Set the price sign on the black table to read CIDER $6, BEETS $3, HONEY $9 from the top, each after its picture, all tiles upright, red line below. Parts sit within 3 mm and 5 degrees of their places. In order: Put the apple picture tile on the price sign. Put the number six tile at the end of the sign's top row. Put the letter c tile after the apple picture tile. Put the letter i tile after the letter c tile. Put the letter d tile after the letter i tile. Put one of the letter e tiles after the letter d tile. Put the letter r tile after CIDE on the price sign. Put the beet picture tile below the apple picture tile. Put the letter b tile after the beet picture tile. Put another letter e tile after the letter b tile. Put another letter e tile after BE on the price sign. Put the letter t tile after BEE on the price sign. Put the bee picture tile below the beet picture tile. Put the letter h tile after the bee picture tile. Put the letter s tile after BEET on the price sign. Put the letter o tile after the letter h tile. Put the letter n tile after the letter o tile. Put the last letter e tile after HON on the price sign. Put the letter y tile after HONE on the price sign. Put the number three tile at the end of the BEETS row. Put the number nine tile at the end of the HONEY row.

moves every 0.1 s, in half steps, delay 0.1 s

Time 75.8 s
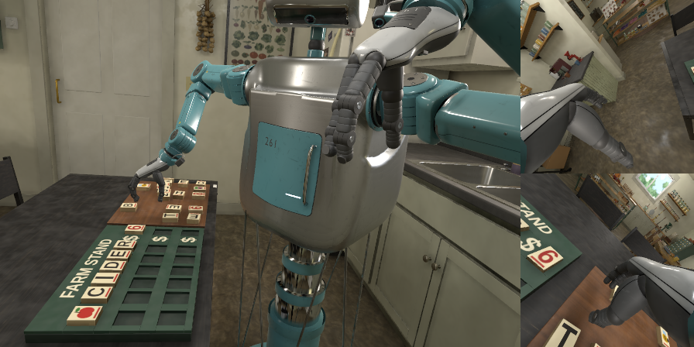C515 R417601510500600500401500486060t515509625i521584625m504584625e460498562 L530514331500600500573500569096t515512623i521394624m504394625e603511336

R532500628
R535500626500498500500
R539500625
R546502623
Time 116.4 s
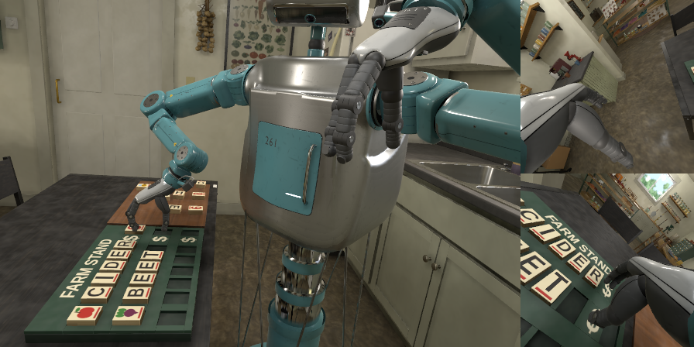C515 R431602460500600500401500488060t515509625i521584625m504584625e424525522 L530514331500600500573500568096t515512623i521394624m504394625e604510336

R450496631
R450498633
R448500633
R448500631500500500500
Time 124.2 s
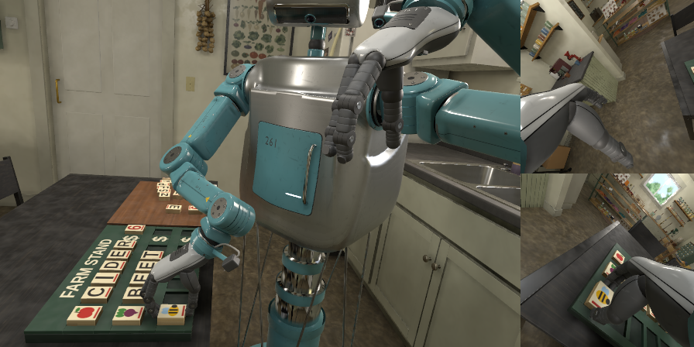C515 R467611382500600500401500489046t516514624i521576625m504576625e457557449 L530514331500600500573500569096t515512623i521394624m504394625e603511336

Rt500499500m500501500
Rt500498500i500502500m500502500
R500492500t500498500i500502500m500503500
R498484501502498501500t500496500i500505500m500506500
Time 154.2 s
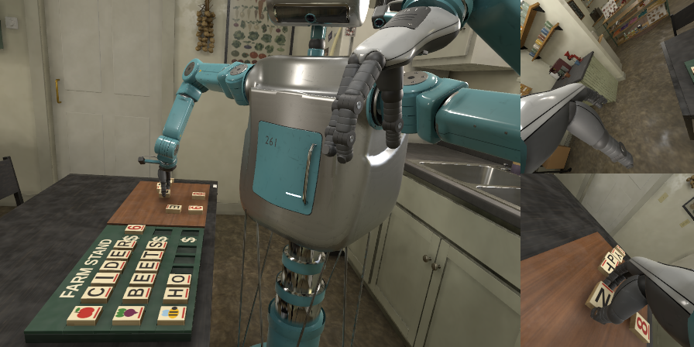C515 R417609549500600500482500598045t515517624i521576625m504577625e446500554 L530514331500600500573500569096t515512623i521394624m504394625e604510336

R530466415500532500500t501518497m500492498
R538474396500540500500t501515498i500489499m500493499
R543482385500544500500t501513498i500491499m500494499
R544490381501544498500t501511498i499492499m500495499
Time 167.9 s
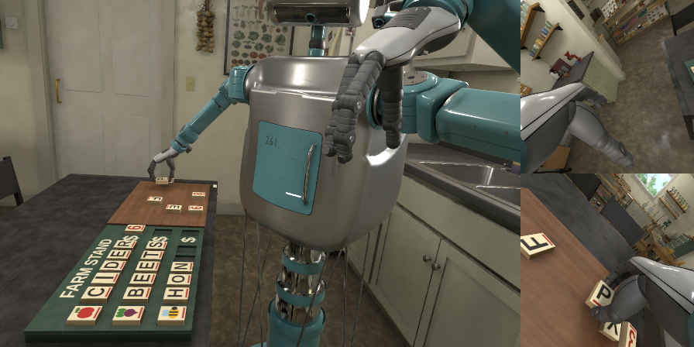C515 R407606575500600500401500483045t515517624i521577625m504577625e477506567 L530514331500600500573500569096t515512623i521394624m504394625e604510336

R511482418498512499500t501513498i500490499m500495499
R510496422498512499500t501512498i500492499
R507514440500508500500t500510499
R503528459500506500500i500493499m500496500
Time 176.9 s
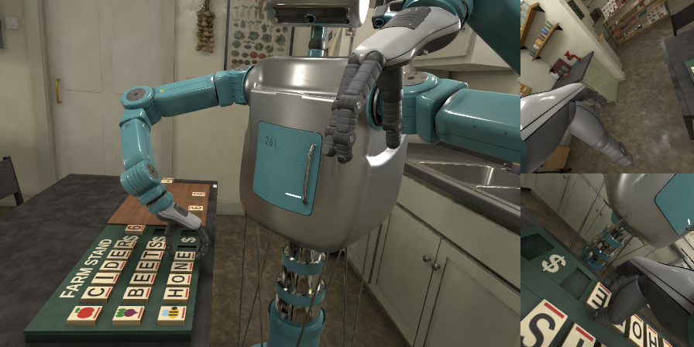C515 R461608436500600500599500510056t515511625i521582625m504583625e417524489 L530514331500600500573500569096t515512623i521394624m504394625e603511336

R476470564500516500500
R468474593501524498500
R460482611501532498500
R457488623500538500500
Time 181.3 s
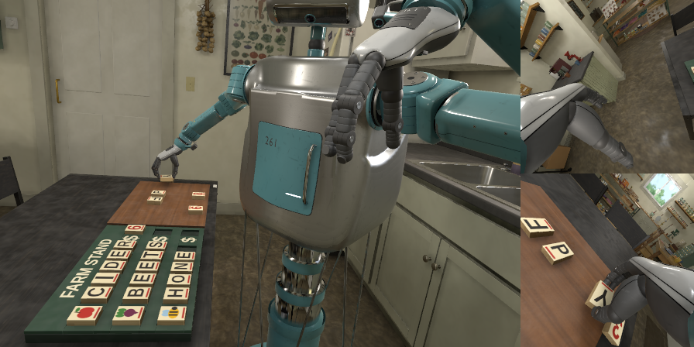C515 R409606586500600500407500462045t515517624i521577625m504577625e479518566 L530514331500600500573500569096t515512623i521394624m504394625e603511336

R540472395500436500500t501515498i500490499m500494499e535462510
R543482383498430499500t501513498i500491499m500495499
R545490378498426499500t501511498i500493499m500496499
R546494376498424499500t501509499i500494499
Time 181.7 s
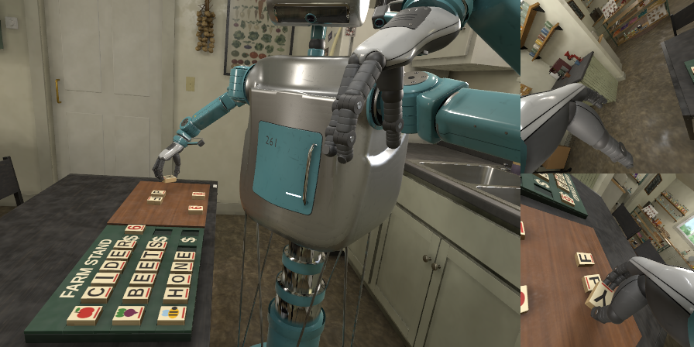C515 R418601562500600500437500423045t515516624i521577625m504577625e484510568 L530514331500600500573500569096t515512623i521394624m504394625e604510336

R548498374498426499500t501508499m500497499
R548500376498426499500i500495499e478486498
R548502376501426498500t500509499e462488495
R546502376501424498500t500510499i500494500e450490492
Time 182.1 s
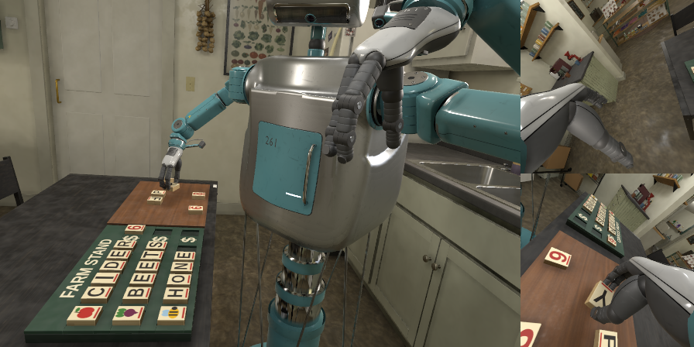C515 R428601536500600501486501401046t516516624i521577625m504577625e480506567 L530514331500600500573500569096t515512623i521394624m504394625e603511336

R546500376498426499500t500511499m500496500
R547500378498426499500i499493499
R547500378498426499500m500496499
R547500378499428498500t501509499i500494499e397508458
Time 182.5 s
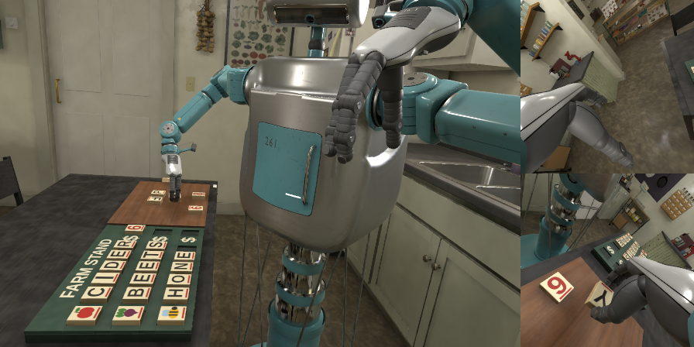C515 R437601509499600500541500409046t515516625i521576625m504577626e463504563 L530513331500600500573500569096t515512623i521394624m504394625e603511336

R547498378501428498500t501508499i500495499m500497499e391518444
R545498378500426500500e384524426
R546500376498426499500
R545500378498428499500t500510499
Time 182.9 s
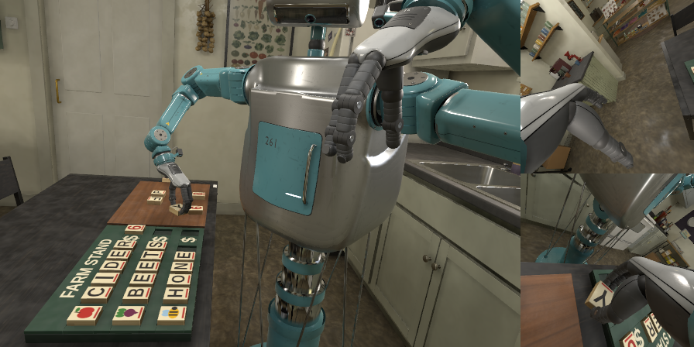C515 R447601483500600500582500443046t516516625i521576625m504577625e438509547 L530514331500600500573500569096t515512623i521394624m504394625e603511336

R546500380500430500500i500494500
R545502384500432500500t500511498e408526339
R540506395500438500500e432522335
R534508410498446499500t500510499i500494499e459518351
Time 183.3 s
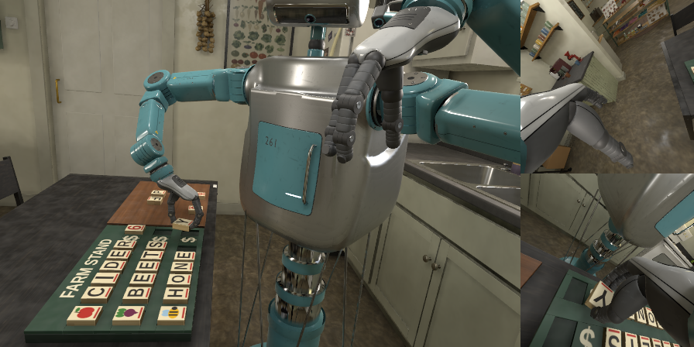C515 R456602459499600501599501490046t515516624i521577626m504577625e418515515 L530514331500600500573500569096t515512623i521394624m504394625e603511336

R526516437499462498500t500508499e481520391
R518522459498476499500e494518427
R507524481500488500500e500518463
R502522494t500509499
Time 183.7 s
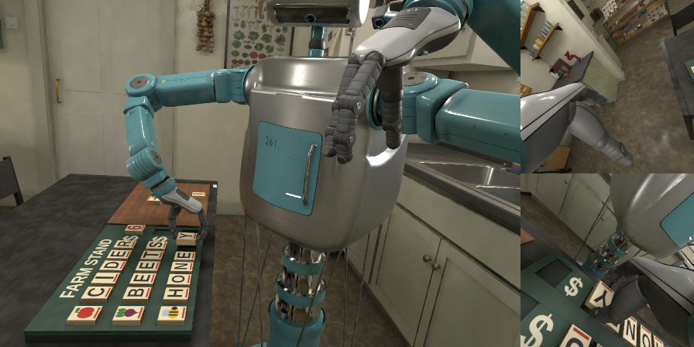C515 R460606449500600501599500511046t515516624i521576625m504577625e416518497 L530514331500600500573500569096t515512623i521394624m504394625e603511336

R500514500
hold
hold
hold
R500504500498502499500
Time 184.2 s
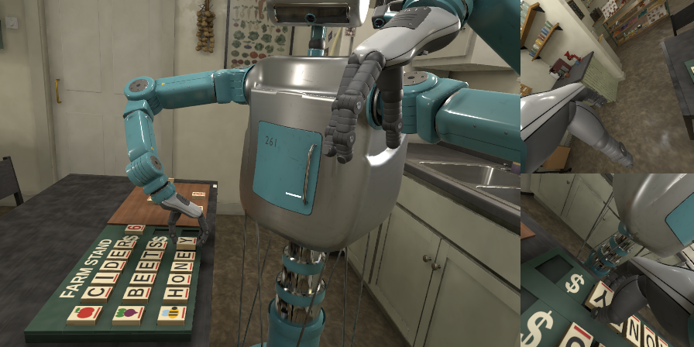C515 R460608449500600500599500511046t515516624i521576625m504577625e416520497 L530514331500600500573500569096t515512623i521394624m504394625e604510336

R499508502
R499514502500502500500
R502516501t501507499i500496499
R502512501t500502500i500499500m500499500
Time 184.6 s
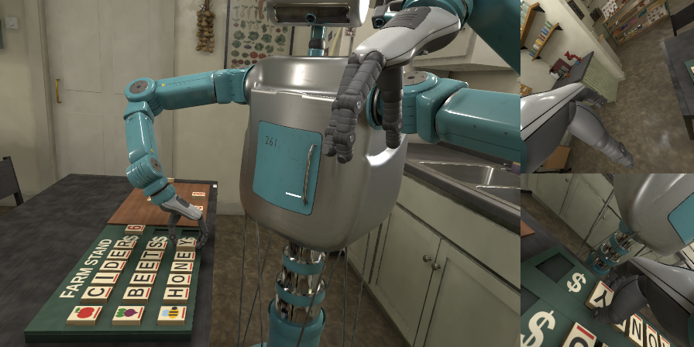C515 R460610449500600500600500510046t515516624i521577625m504577625e416521497 L530514331500600500573500569096t515512623i521394624m504394625e604510336

R500506500t500499500i500501500m500501500
Rt500499500i500501500m500502500
R500498500t500498500i500502500m500502500
R500490500t500498500i500502500m500503500
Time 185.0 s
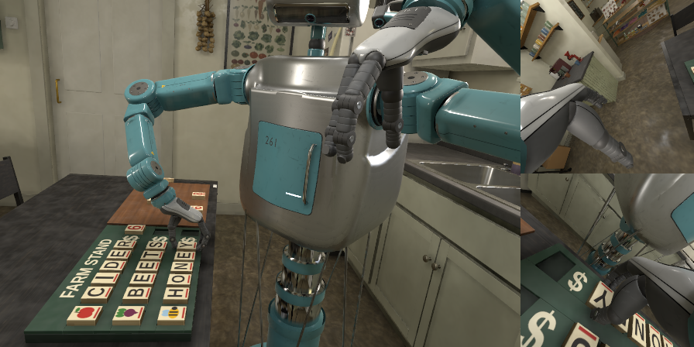C515 R460611449500600500600500509050t515514624i521578625m504579625e416521497 L530514331500600500573500569096t515512623i521394624m504394625e604510336

R498480501t500495500i500506500m500505500
R494474515500494500500
R488470534500488500500t500502500i500499500m500499500
R478472564500482500500t501509500i500494500m500496500
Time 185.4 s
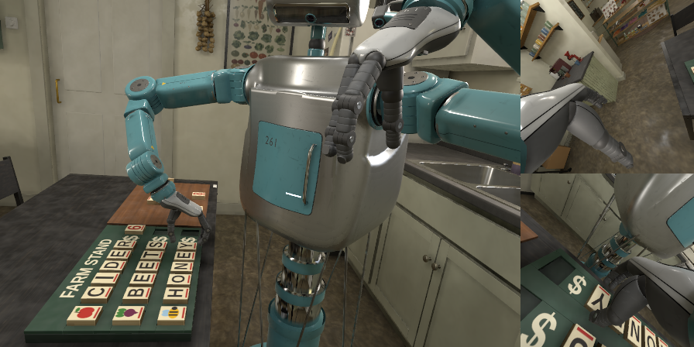C515 R459606452500600500599500514058t515510624i521583625m504583625e416518501 L530514331500600500573500569096t515512623i521394624m504394625e604510336

R469474589500474500500t500503500i500498500m500498500
R461480608500468500500t500506500i500497500m500498500
R458488619502464501500t500499500i500501500
R457492623502462501500i499500500
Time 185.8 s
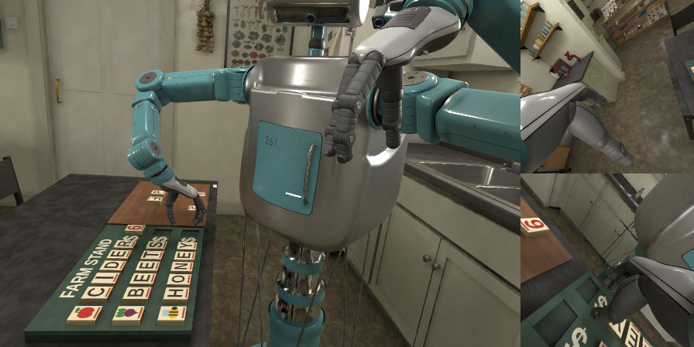C515 R451601474500600499594500535047t515517625i521579625m504580625e420513519 L530514331500600500573500569096t515512623i521394624m504394625e604510336

R456496625502460501500i500501500
R454500626502460501500
R454502626502462501500t500499500
R456500627502462501500
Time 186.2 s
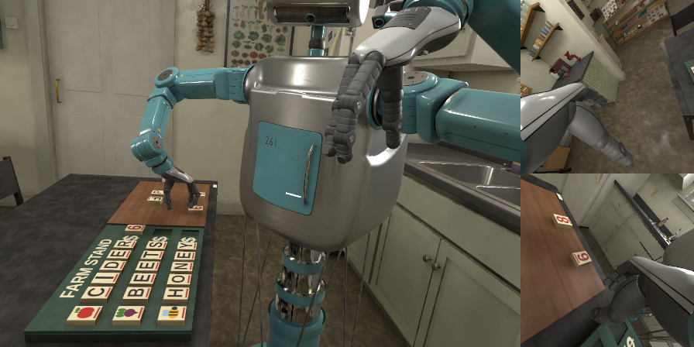C515 R442601501500600499580500560050t515515625i521579625m504579625e430510538 L530514331500600500573500569096t515512623i521394624m504394625e604510336

R456500627502462501500
R454500626502462501500
R454502626501462502500
R454502626501460502500
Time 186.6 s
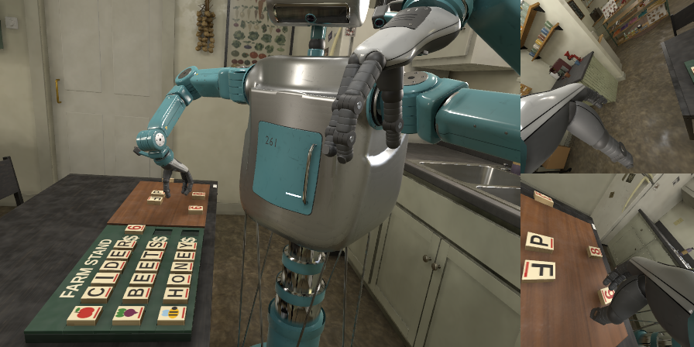C515 R433601528501600499561500579050t515515624i521579625m504579625e444507552 L530514331500600500573500569096t515512623i521394624m504394625e604510336

R454500626501460502500
R453500628502462501500
R453500628501462502500
R453500628495460505500e551478525
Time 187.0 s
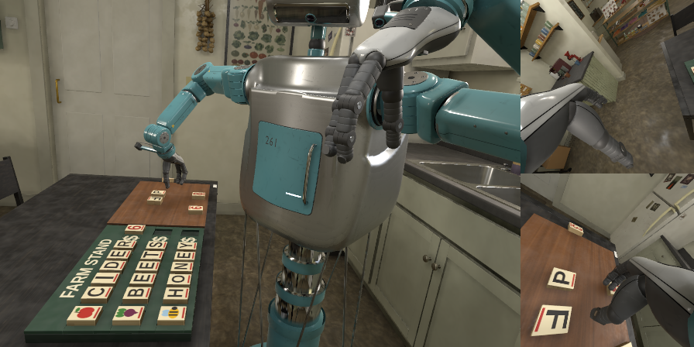C515 R424601554501600499537501593050t515515624i521579625m504579625e455502559 L530514331500600500573500569096t515512623i521394624m504394625e604510336

R453500628488460507500e552480523
R453502630486462506500e545490519
R453506630486462506500
R455514629484462504500
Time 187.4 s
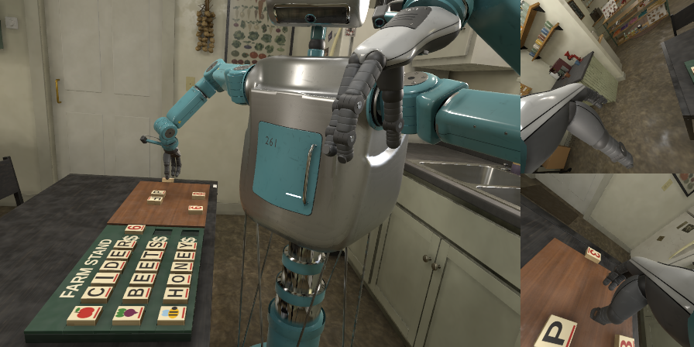C515 R414602581499599489509512599050t515514624i521579625m504579625e464499563 L530513331500600500573500569096t515512623i521394624m504394625e603511336

R455518622484464504500e490532497
R459520601486470504500e490556497
R467522578489476503500e490564493
R471520565493480504500e485572487 Le496500499
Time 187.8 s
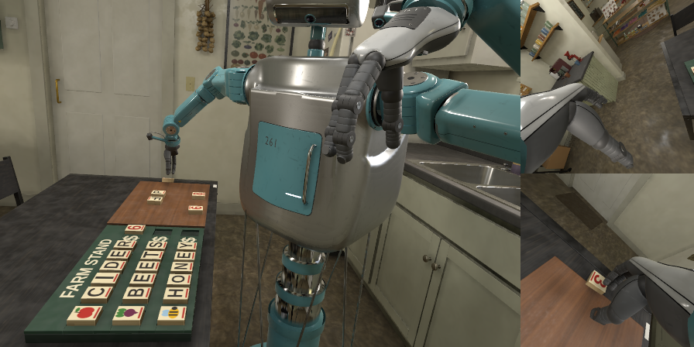C515 R407606602502597477488523597050t515514624i521580625m504579625e462510562 L530514331500600500573500569096t515512623i521394624m504394625e603511336

R475516551497484503500e494578486
R486516535499490502500e500578485
R495514517e501548488
R499506504502498501500
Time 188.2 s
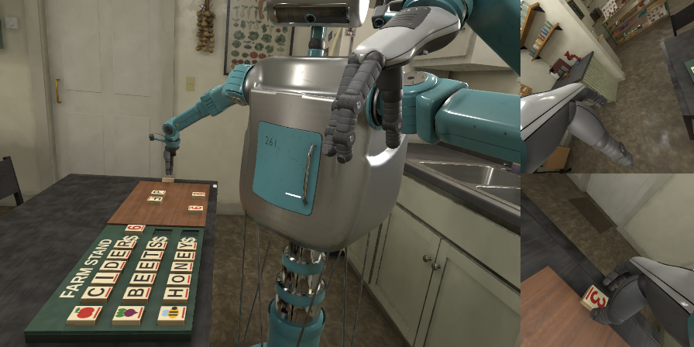C515 R404610610502597475480525595050t515514624i521580625m504579625e461524559 L530513331500600500573500569096t515512623i521394624m504394625e603511336

R498500499
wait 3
R498500499
hold
R498500499
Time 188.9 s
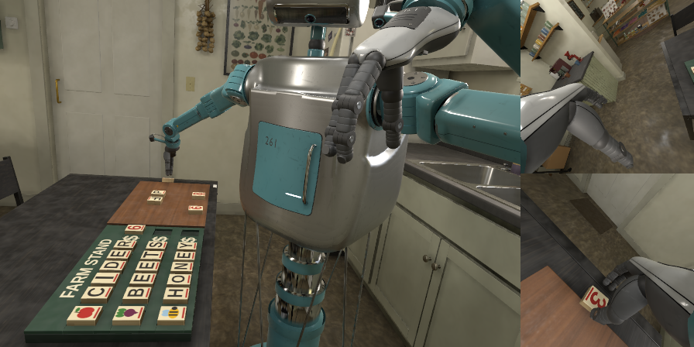C515 R404610610502597476479524595050t515514624i521580625m504579625e461524560 L530514331500600500573500569096t515512623i521394624m504394625e603511336

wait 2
R500502500
R502508501498502499500
R506518500
R505522497
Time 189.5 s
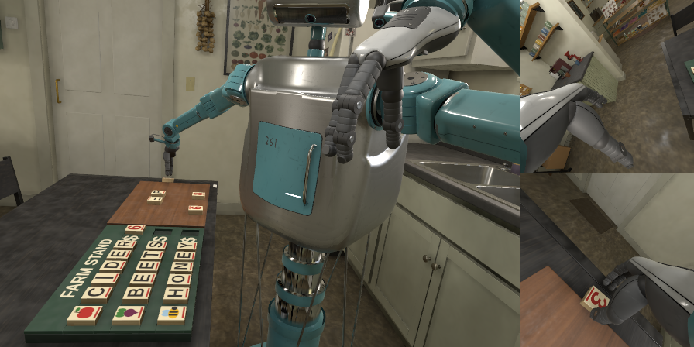C515 R404611610502597475480525595050t515514624i521580625m504579625e460526559 L530514331500600500573500569096t515512623i521394624m504394625e603511336

R504524495t500503500i500497500m500497500
R502518494t500505500i500495500m500495500
R501510496t500505500i500495500m500495500
R500504500t500505500i500495500m500495500
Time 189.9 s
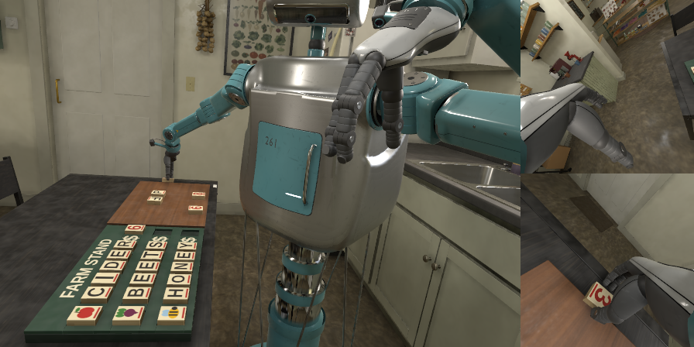C515 R405615609502597475480525595043t515518625i521576625m504576625e461530557 L530514331500600500573500569096t515512623i521394624m504394625e603511336

R500500500t500504500i500496500m500496500
R500488500t500508498i500495499m500497499e511496505
R499474498501498498500t501519495i500489497m500494498
R499462489508488500500t502525493i499485496m500492497
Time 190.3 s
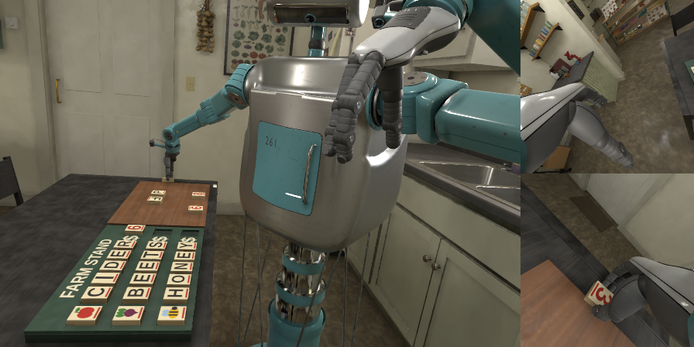C515 R405614609503597475480525595036t515521624i521572625m504572625e462529559 L530514331500600500573500569096t515512623i521394624m504394625e603511336

R495456474514476502500t502521495i499487497m500493498
R493456450515456504500t501520495i499486497m501492498
R489460428515438506500t501518496i500488497m501493498e561450528
R490470410512424508500t501516496i500489498e559466519
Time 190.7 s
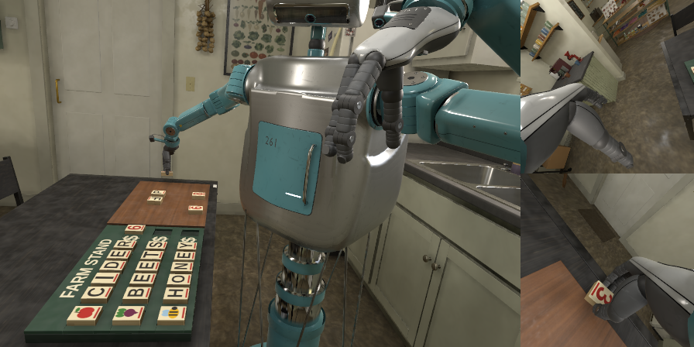C515 R404605602506599486457515589035t515522624i521572625m504572625e473516565 L530514331500600500573500569096t515512623i521394624m504394625e603511336

R490480402512414510500t501515497i500490498m500494499e556474514
R494490396511410513500t501514497i500491498
R499496392509410513500t501513498m500495499
R503500388504410507500t501512498i499492499
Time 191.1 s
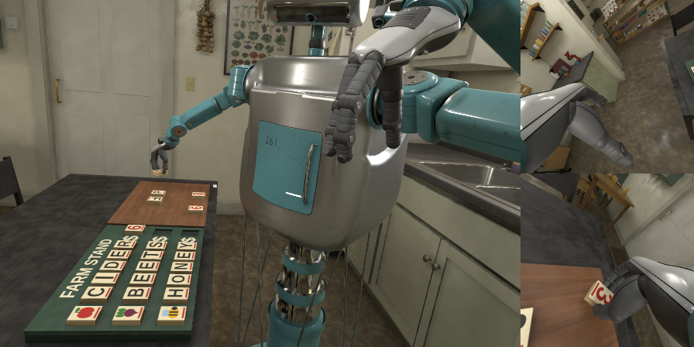C515 R402601581502600499412502548035t515522624i521572625m504572625e483511568 L530514331500600500573500568096t515512623i521394624m504394625e604510336

R503500387499410502500t501512498
R506502383498412499500t501511498i500493499m500496499
R512504379498412499500t501510498i500494499
R521504375498410499500t501509499
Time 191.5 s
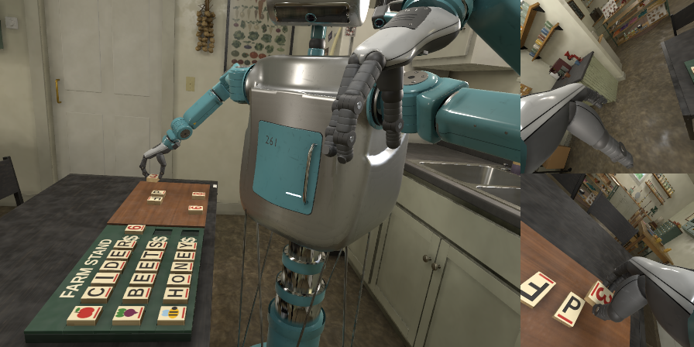C515 R402600557500600501401500484036t515521624i521572625m504572625e470496565 L530514331500600500573500569096t515512623i521394624m504394625e604510336

R527504368498412499500t500508499i500495499m500497499
R534504366499416498500
R538502365499420498500t500507499i500496499
R546502367498424499500
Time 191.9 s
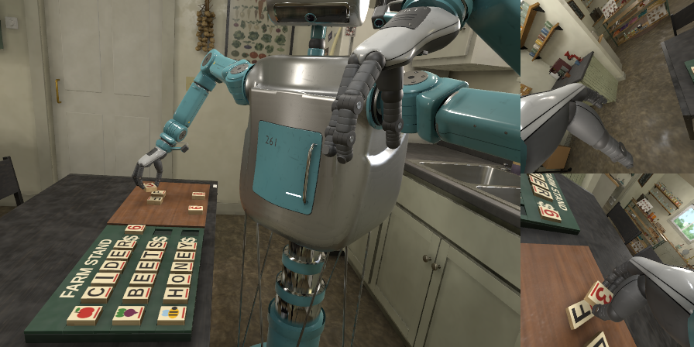C515 R408601529500600501430500428036t515521625i521572625m504572625e454490558 L530514331500600500573500569096t515512623i521394624m504394625e604510336

R549500370498430499500
R554500376500438500500e443498459
R557500379500444500500e442502455
R556502389500454500500t501508498e451508461
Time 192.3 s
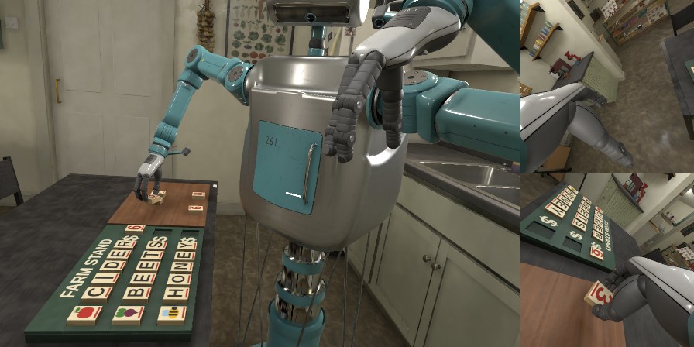C515 R419601502500600501473500404036t515521625i521572625m504572625e443490550 L530514331500600500573500569096t515512623i521394624m504394625e603511336

R555502401498462499500e455514462
R551502415498468499500
R543506429498476499500t501511498i499493499m500496499
R539508436500480500500t501514497i499492498m500495498
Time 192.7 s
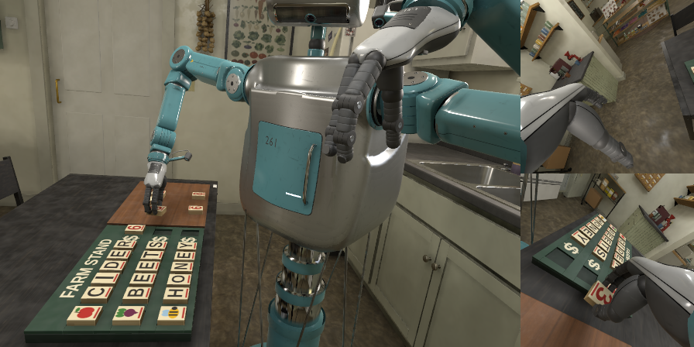C515 R431602481500600500500500400036t516521624i521572625m504572625e434494542 L530514331500600500573500569096t515512623i521394624m504394625e603511336

R531512450500486500500
R523520463500490500500i500491499
R512524479498494499500t501514497i500491498
R507524491t501515497
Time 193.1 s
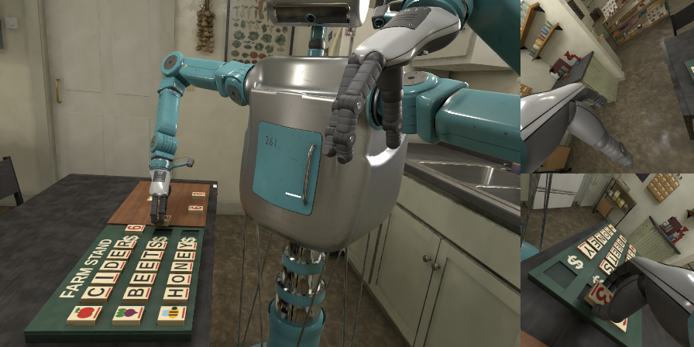C515 R437605472500600501510501401035t516522624i521572625m504572625e430501538 L530514331500600500573500569096t515512623i521394624m504394625e603511336

R501516498t500514497i500491498
hold
hold
hold
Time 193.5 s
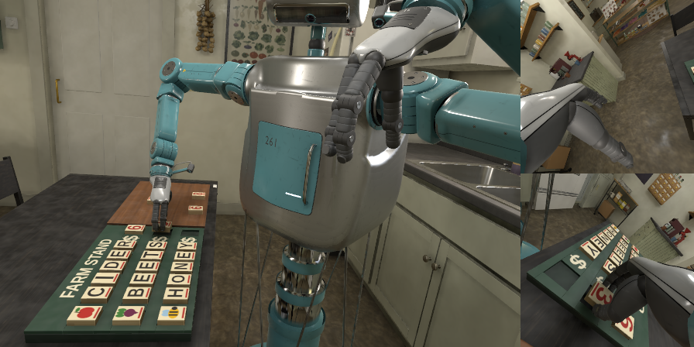C515 R437608471500600500511500401035t515521624i521571625m504572625e430503538 L530514331500600500573500569096t515512623i521394624m504394625e603511336

R501504502500498500500
R503510503500496500500
R502514501500496500500
R500516500t501510498i500494499m500496499
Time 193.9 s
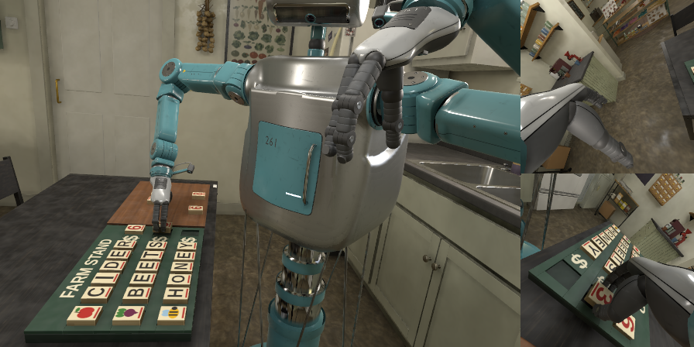C515 R437609471500600500512500401035t515522624i521571625m504572625e429504538 L530514331500600500573500569096t515512623i521394624m504394625e603511336

R500512500t500503500i500498500m500499500
Rt500499500i500501500m500501500
Rt500499500i500501500m500501500
R500498500t500499500i500502500m500502500
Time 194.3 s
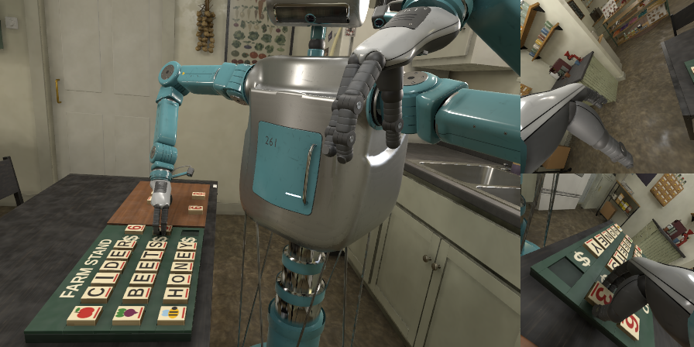C515 R437611471500600500513500401038t515520624i521573625m504573625e429506538 L530514331500600500573500569096t515512623i521394624m504394625e603511336

R500488500t500498500i500502500m500503500
R501472496t500495500i500505500m500505500
R500454492
R501440490m500503500
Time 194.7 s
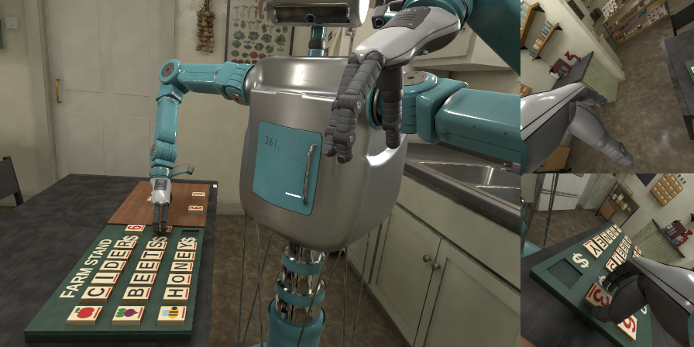C515 R437607471500600500513500401046t515516624i521577625m504577625e429501538 L530514331500600500573500569096t515512623i521394624m504394625e603511336

R503426482i500502500
R504416472
R504416464
R503422459
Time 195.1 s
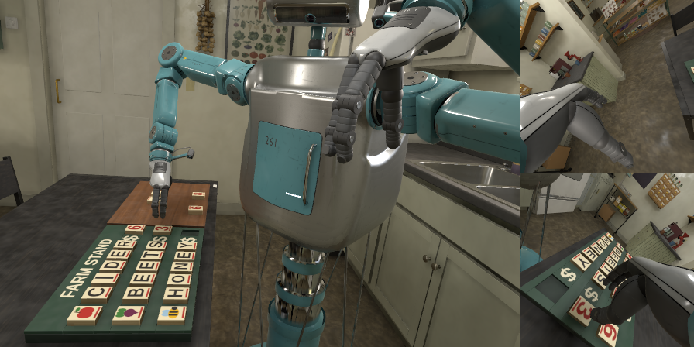C515 R438591466500600500513500401050t515515624i521579625m504579625e429485534 L530514331500600500573500569096t515512623i521394624m504394625e603511336

R504438464
R504458472
R502478484
hold
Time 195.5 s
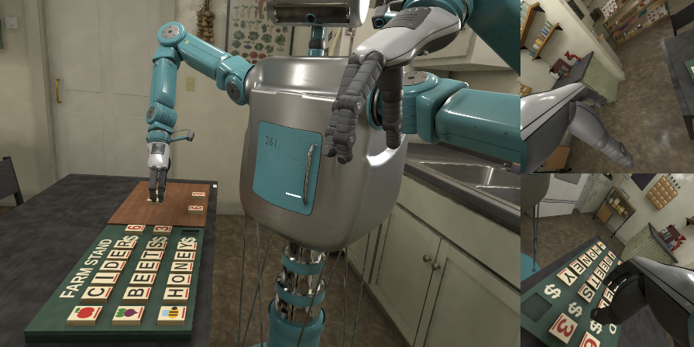C515 R439579459500600500513500401050t515514624i521579625m504579625e430475528 L530514331500600500573500569096t515512623i521394624m504394625e603511336

hold
R496500499500502500500
R487502503500510500500
R473504507500522500500
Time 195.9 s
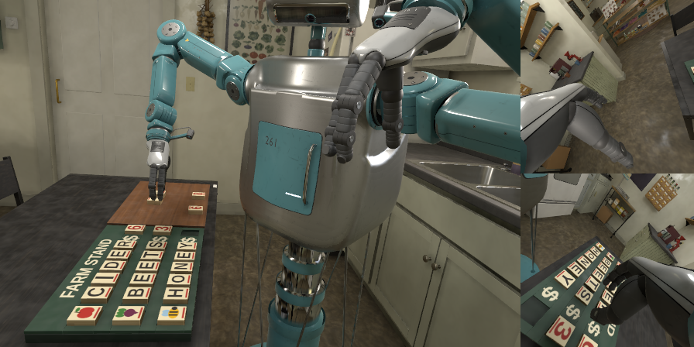C515 R438579459500600500511500401050t515514624i521579625m504579625e430476529 L530514331500600500573500569096t515512623i521394624m504394625e603511336

R454508514500540500500
R438510520500556500500e527556566
R433514525500568500500
R434516527500574500500
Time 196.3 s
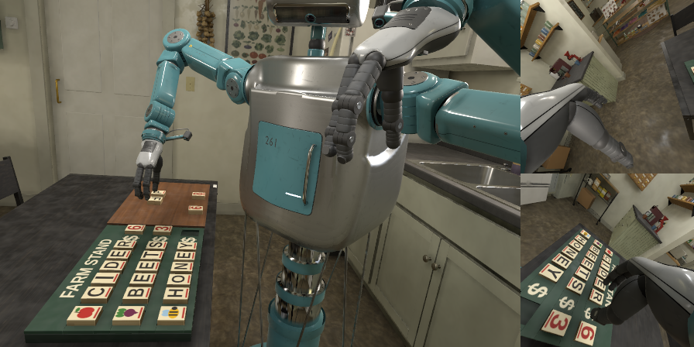C515 R427580463500600500478500402050t515514624i521579625m504579625e435486541 L530514331500600500573500569096t515512623i521394624m504394625e603511336

R440516527500578500500
R448514529502580501500
R457514534501580502500
R465516536501580502500
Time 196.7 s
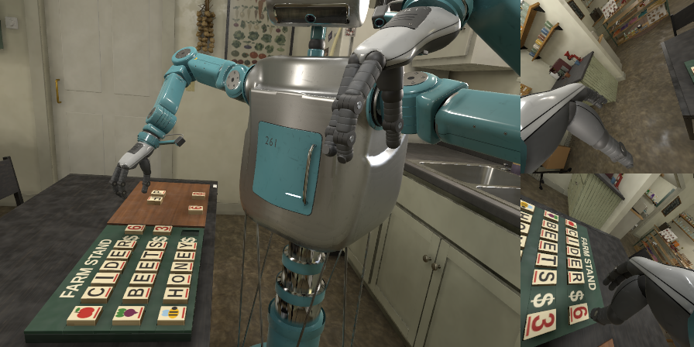C515 R416584469501600500429501430050t515514624i521579625m504579625e438495546 L530514331500600500573500569096t515512623i521394624m504394625e603511336

R471516536501580502500
R479516538502580501500
R490518541500580500500
R498518543500580500500
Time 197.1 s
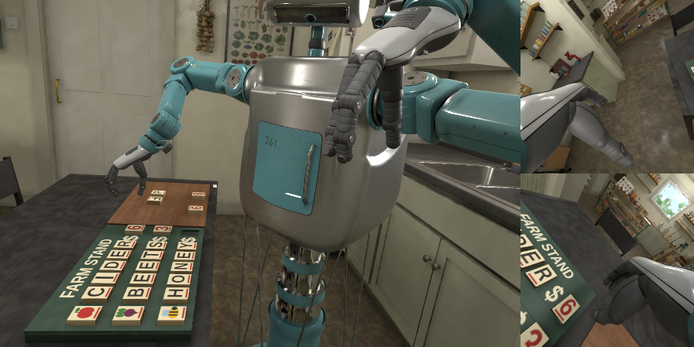C515 R410587477501600500402501482050t515514624i521579625m504579625e435503545 L530514331500600500573500569096t515512623i521394624m504394625e603511336

R508520546502580501500
R514522547502580501500
R525524553502578501500
R534524557502578499500
